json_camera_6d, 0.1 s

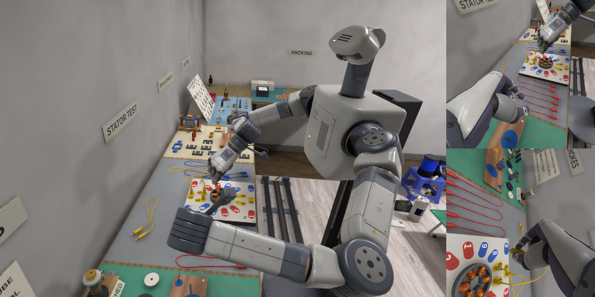R -28 119 961, -35 70 63, -61 34 -72, 1, tips 16 35 124, 17 56 125, 6 45 63, -10 42 57, -22 41 51. L -36 219 672, 38 63 68, 58 41 -70, 8, tips 15 -30 125, 15 -63 125, 6 -43 74, -10 -40 66, -22 -39 60. Base. Camera 744, 3 -88 -48
{"right": {"position": [-0.028, 0.119, 0.961], "rotation": [0.712, 0.630, -0.308, -0.610, 0.339, -0.716], "gripper": 0.001, "thumb": [0.016, 0.035, 0.124], "index": [0.017, 0.056, 0.125], "middle": [0.006, 0.045, 0.063], "ring": [-0.010, 0.042, 0.057], "little": [-0.022, 0.041, 0.051]}, "left": {"position": [-0.036, 0.219, 0.672], "rotation": [0.723, -0.659, 0.208, 0.579, 0.412, -0.704], "gripper": 0.008, "thumb": [0.015, -0.030, 0.125], "index": [0.015, -0.063, 0.125], "middle": [0.006, -0.043, 0.074], "ring": [-0.010, -0.040, 0.066], "little": [-0.022, -0.039, 0.060]}, "base": [0.000, 0.000, 0.000]}

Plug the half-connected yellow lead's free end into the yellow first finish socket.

{"right": {"position": [0.025, 0.132, 1.001], "rotation": [0.607, 0.787, -0.106, -0.592, 0.360, -0.721], "gripper": 0.000, "thumb": [0.018, 0.052, 0.118], "index": [0.019, 0.041, 0.119], "middle": [0.006, 0.045, 0.063], "ring": [-0.010, 0.043, 0.056], "little": [-0.022, 0.042, 0.051]}, "left": {"position": [-0.036, 0.219, 0.672], "rotation": [0.723, -0.659, 0.209, 0.579, 0.412, -0.704], "gripper": 0.008, "thumb": [0.015, -0.030, 0.125], "index": [0.015, -0.064, 0.126], "middle": [0.006, -0.043, 0.075], "ring": [-0.010, -0.041, 0.066], "little": [-0.021, -0.039, 0.060]}, "base": [0.000, 0.000, 0.000]}
